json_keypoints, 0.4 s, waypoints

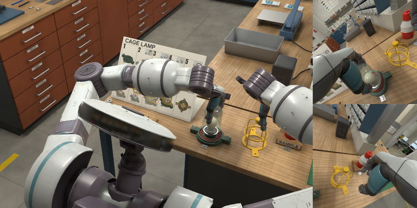R 699 -282 168, 0 0 -100, 80 -60 0, 46, tips 22 25 153, 34 91 155, 9 91 154. L 707 -56 131, 0 1 -100, -100 1 0, 68, tips 22 -14 153, 34 -102 155, 9 -103 154. Base. Camera -391 -361 1021, 71 36 -60, 45 -89 -1
{"right": {"points": [699.3, -281.5, 288.0, 672.6, -262.3, 167.9, 725.8, -301.9, 168.1], "thumb": [21.6, 24.6, 153.5], "index": [33.8, 91.2, 154.8], "middle": [8.6, 91.5, 154.3]}, "left": {"points": [706.3, -56.8, 250.8, 662.6, -55.4, 130.7, 750.9, -56.7, 131.0], "thumb": [21.8, -13.8, 153.2], "index": [33.5, -102.4, 154.7], "middle": [8.7, -102.6, 154.5]}, "base": [0.0, 0.0, 0.000]}

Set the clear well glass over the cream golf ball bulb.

{"right": {"points": [698.6, -281.2, 288.7, 672.1, -262.0, 168.6, 725.3, -301.6, 168.8], "thumb": [21.6, 24.1, 153.4], "index": [33.8, 90.4, 154.8], "middle": [8.7, 92.3, 154.3]}, "left": {"points": [706.0, -55.9, 239.7, 669.9, -54.7, 119.5, 743.2, -55.8, 119.8], "thumb": [22.5, -31.6, 151.8], "index": [32.7, -93.5, 154.3], "middle": [8.6, -92.5, 153.3]}, "base": [0.0, -0.1, 0.000]}
